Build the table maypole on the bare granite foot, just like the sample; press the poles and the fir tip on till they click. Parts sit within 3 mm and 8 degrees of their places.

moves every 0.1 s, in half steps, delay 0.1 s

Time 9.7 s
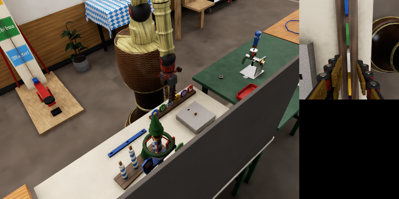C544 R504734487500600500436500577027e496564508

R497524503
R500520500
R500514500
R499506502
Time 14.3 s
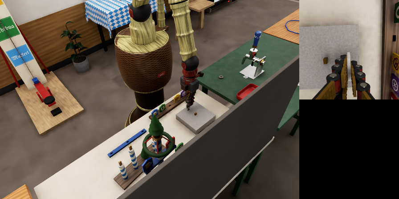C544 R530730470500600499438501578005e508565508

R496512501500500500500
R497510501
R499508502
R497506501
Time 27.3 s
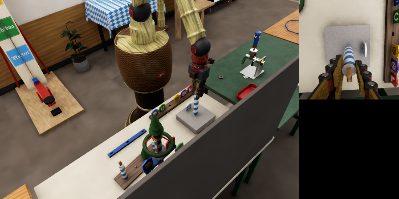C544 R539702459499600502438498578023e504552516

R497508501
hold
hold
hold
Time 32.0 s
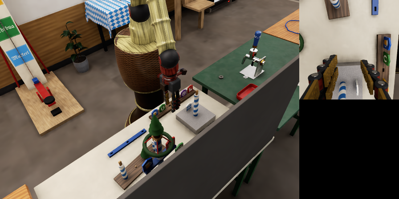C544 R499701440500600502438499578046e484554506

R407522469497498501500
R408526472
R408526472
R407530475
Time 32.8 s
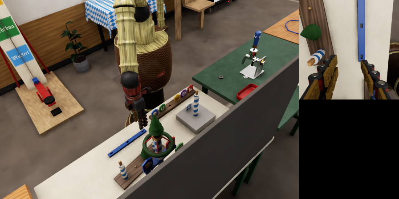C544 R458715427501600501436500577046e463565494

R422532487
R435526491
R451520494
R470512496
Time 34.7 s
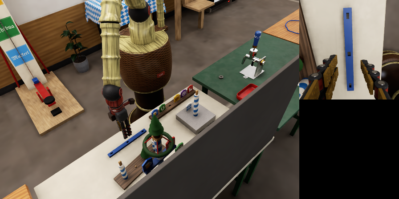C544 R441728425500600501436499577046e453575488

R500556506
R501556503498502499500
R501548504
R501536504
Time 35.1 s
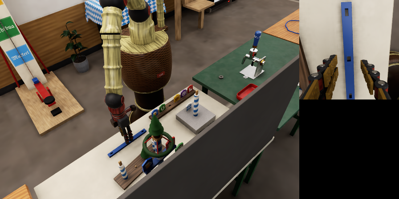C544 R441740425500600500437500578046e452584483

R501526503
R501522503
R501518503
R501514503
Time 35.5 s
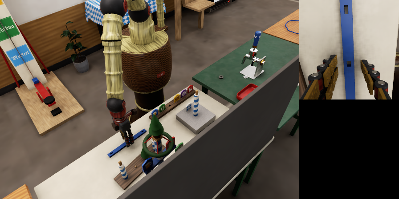C544 R441746425500600500437500578046e452589481

R499504502
hold
R501496504500500500460
R501496503500500500460
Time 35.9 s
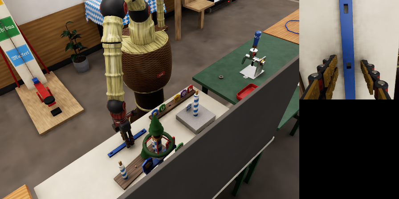C544 R441747425500600500437500578046e452589481

R501496503500500500460
hold
hold
R499496502500500500460
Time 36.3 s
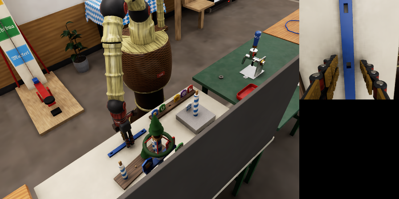C544 R441747425500600500437500578036e452589481

R499496502500500500464
hold
hold
hold
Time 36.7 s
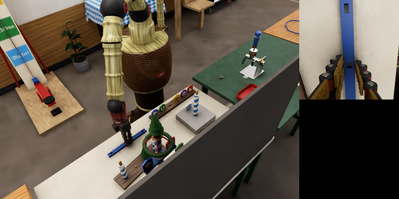C544 R441747425500600500437500578022e452589481

hold
hold
hold
hold
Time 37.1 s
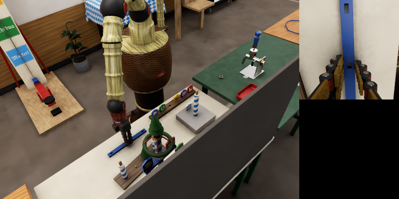C544 R441747425500600500437500578021e452589481

R501488503
R503478503
R510468508
R520462517
R537452527
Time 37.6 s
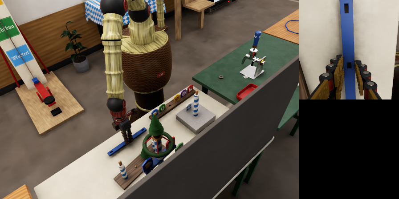C544 R442742426500600500437500577021e453584483

R552442534
R563436538
R571434540
R575436540
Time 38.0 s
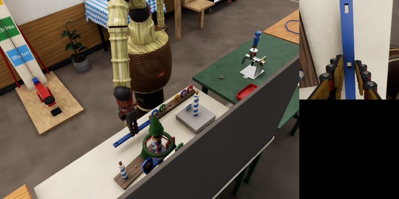C544 R454730433500600499437500578021e462571491

R577438540
R578438539
R578440537
R580442537
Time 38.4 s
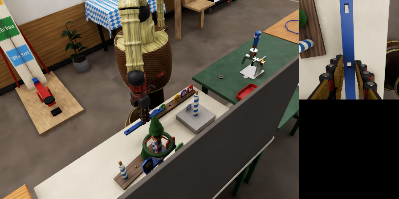C544 R471717441500600499437500578021e472560501

R583442536
R583442534503502499500
R585444535
R586446533
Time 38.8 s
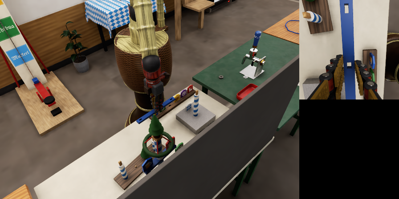C544 R489706449500600500437500578021e481551511

R586446533
R586446533
R587448531
R584452526
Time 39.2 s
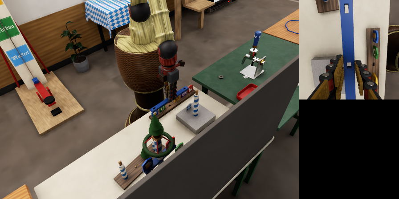C544 R508694456500600500437500578021e488545521

R578456524
R565464520
R552472515
R534480511
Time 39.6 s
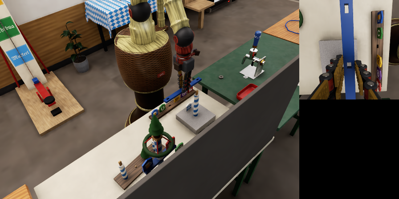C544 R524687461500600500437499578021e493542526

R519486506
hold
R500496500
hold
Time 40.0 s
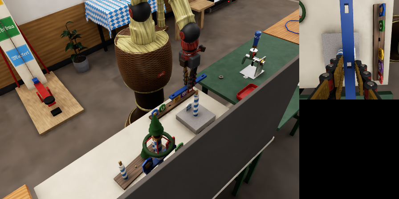C544 R528685462500600501437500578021e494542527

hold
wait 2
R496498501
hold
hold
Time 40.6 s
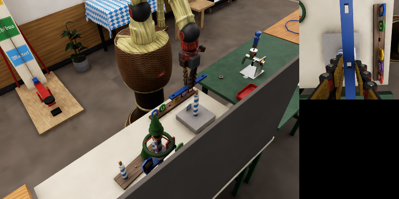C544 R528685461500600501438500578021e494542527

hold
R506498500
R517498499
R533502496
R544504494
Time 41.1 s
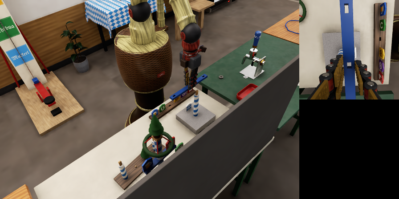C544 R531685461500600501438499578021e496543525

R540508494498500499500
R526512498
R512512502
R502510501
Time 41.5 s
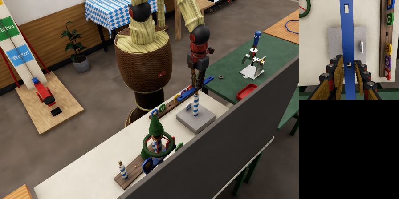C544 R539688460500600500438500578021e500545523

R496510501
R496510501
R497510501
R497508501
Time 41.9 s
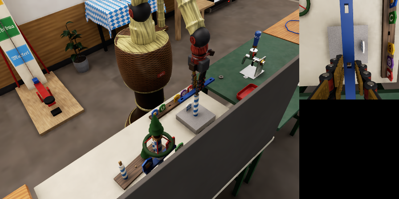C544 R539691460501600500438500578021e501547522

hold
hold
hold
R497502501
R497510501
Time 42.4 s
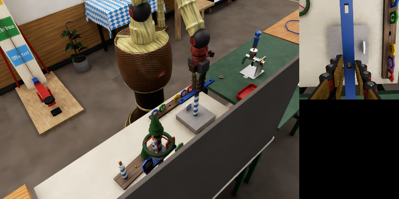C544 R539692460501600500438500578021e501547521

R497514501
R497514501
R497510501
R497508501
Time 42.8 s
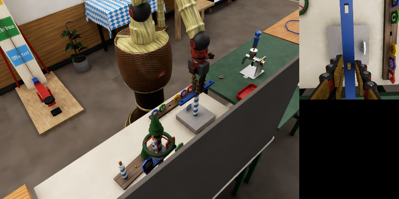C544 R539695460500600500438500578021e502549520

R497504501
hold
R497498501
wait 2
R497498501500500500521
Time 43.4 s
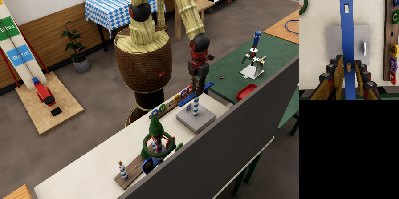C544 R539697460500600500438500578021e502549519

hold
hold
hold
hold
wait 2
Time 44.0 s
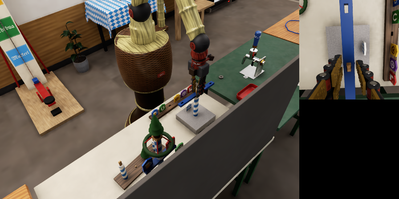C544 R539697460500600500438500578036e502549519

hold
hold
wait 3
R497488501
R496478501500500500504
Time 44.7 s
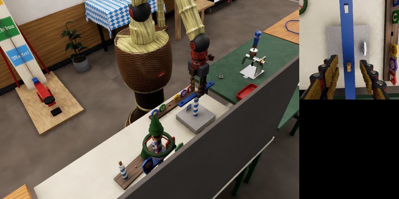C544 R539696460500600500438500578042e502549520

R489470494
R479468487
R461468472
R444468458
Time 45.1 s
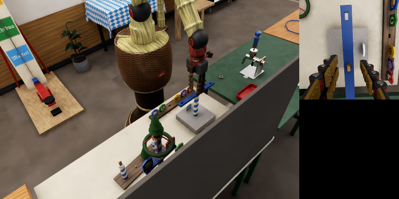C544 R534690457500600500438500578046e498546521

R430474445
R421482440
R418494437
R418504437499496502500
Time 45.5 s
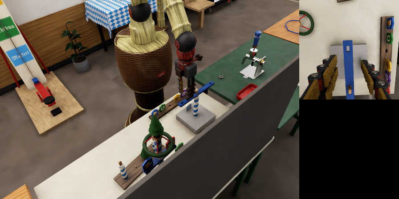C544 R518686444501600500438500578046e491547516

R419516439499494502500
R421524440497494501500
R423534441497492501500
R427542442497492501500
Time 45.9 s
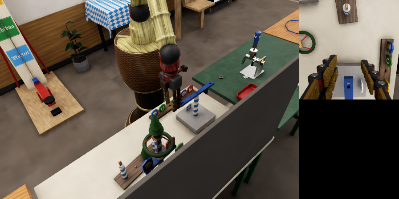C544 R500692430501600501434500575046e484552506

R430550445499492502500
R435554447497492501500
R442556451497494501500
R448554460497494501500
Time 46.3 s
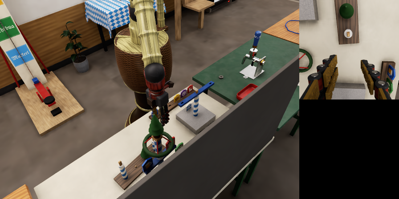C544 R484706417500600501430500571046e478563494

R460548470
R470538477497498501500
R482526485
R492514493
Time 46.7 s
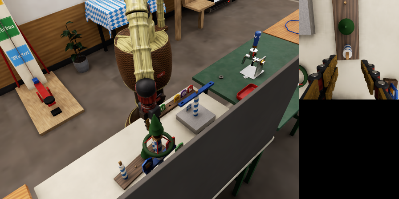C544 R478713412500600501428500570046e474571487

R499504497
R500498500
hold
hold
hold
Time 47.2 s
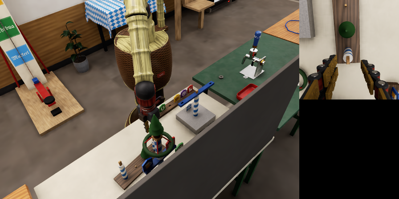C544 R478714411500600500428500570046e474572487

hold
R503496505
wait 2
R501496503
hold
R501498503
R501504503
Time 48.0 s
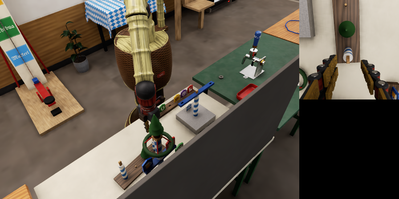C544 R478714412500600500428500570046e474572487

R503512503500498500500
R503528503
R502542501
R502550501
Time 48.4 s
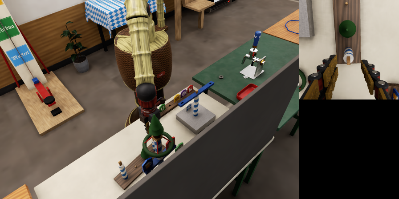C544 R479719412500600501428499569046e475576484

R501548503
R500540506
R501530504
R499524502
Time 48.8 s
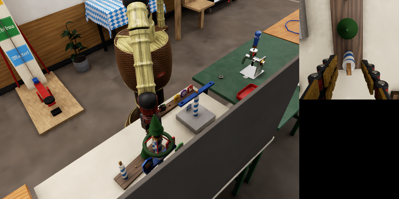C544 R479730411500600501428499569046e475583481

R501522503
R501518503
R499512502
hold
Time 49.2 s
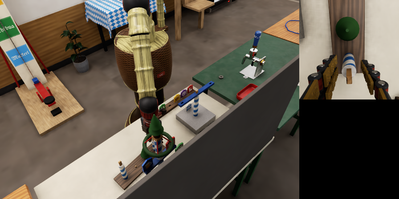C544 R479735411500600500428500569046e475586479

hold
R501496503
R501496503500500500460
R501496503500500500460
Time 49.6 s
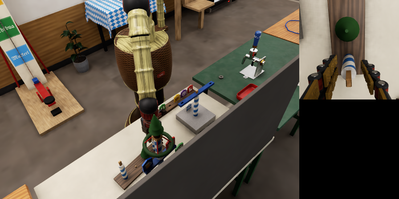C544 R479736411500600500428500569046e475586479

R501496503498500499460
hold
hold
R499496502500500500460
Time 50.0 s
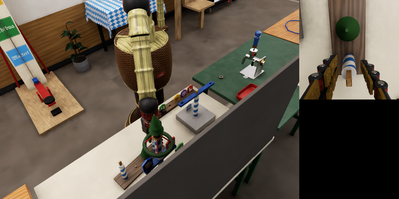C544 R479736411500600500428500569039e475586479

R499496502500500500461
hold
hold
hold
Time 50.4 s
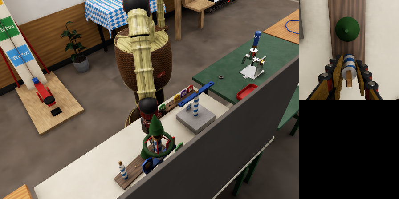C544 R479736411500600500428500569023e475586479

hold
hold
hold
hold
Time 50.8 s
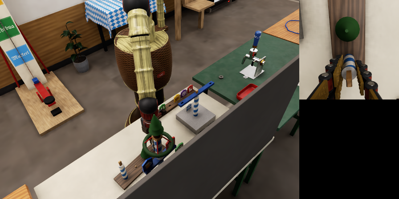C544 R479736411500600500428500569023e475586479

R501488503
R501478503
R501464504
R501454509
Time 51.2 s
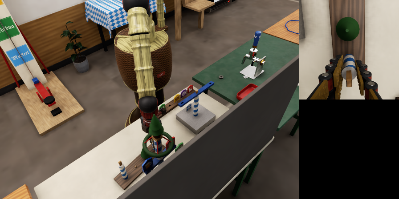C544 R479731412500600499428501569022e475583481

R504438518
R509424528
R517410537502502501500
R523404546502504501500
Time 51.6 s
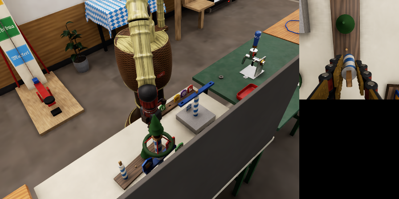C544 R481717417500600499428501570022e476570489

R530404548502506501500
R536406550503506499500
R542410552503506499500
R547414554503508499500
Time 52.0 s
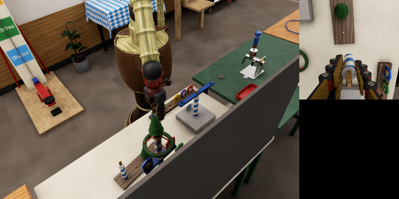C544 R489697427500600499431501573022e479555503

R557422557502508501500
R563428557502506501500
R570436557503506499500
R576444557503506499500
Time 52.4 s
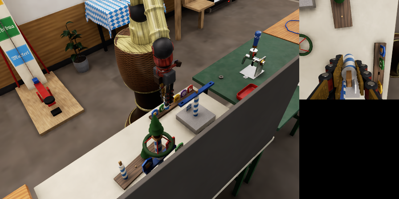C544 R502682439500600499435501576022e483544517

R584456559503506499500
R589468557503506499500
R588480552
R585490547
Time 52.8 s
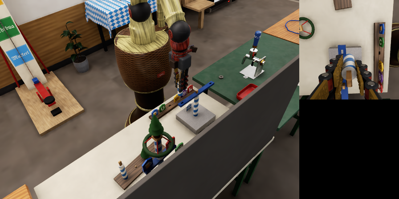C544 R521675451500600500438500578022e489540526

R574500537
R556504527
R537506516501500498500
R522504509
